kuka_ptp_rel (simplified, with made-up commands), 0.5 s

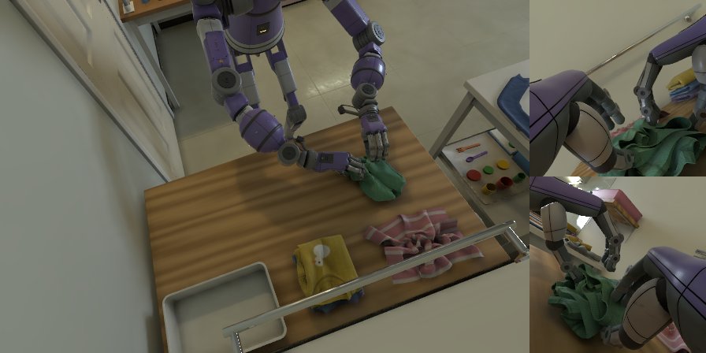R joints 104 11 -100 40 12 29 67, 709 72 37, 32 56 -77, 39 66 64, 34, tips 15 22 124, 21 71 125, 4 71 125, -13 72 122. L joints 64 36 -45 90 -31 -20 78, 691 143 59, 74 -20 -64, -62 17 -76, 35, tips 15 -22 125, 21 -71 125, 4 -72 125, -13 -72 122. Torso joints 331. Base. Camera 1103 -258 872, -50 6 -86, 31 94 -11

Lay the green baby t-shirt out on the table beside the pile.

R: PTP_REL {A1 -0.10, A2 0.46, A3 0.01, A4 0.47, A5 -0.21, A6 0.16, A7 -0.37}
R: GRIP(0.0)
R: SET_thumb({thumb_x 3.3, thumb_y 35.0, thumb_z -12.4})
R: SET_index({index_x -1.2, index_y -20.7, index_z -5.5})
R: SET_middle({middle_x 0.1, middle_y -11.5, middle_z -3.1})
R: SET_ring({ring_x 0.0, ring_y -6.4, ring_z 0.0})
L: PTP_REL {A1 -1.23, A2 -0.70, A3 1.25, A4 0.20, A5 -1.66, A6 -0.10, A7 0.19}
L: GRIP(21.3)
L: SET_thumb({thumb_x 0.2, thumb_y -7.5, thumb_z -1.1})
L: SET_index({index_x 0.0, index_y 4.5, index_z -0.5})
L: SET_middle({middle_x 0.0, middle_y 2.8, middle_z 0.2})
L: SET_ring({ring_x 0.8, ring_y 6.3, ring_z 0.1})
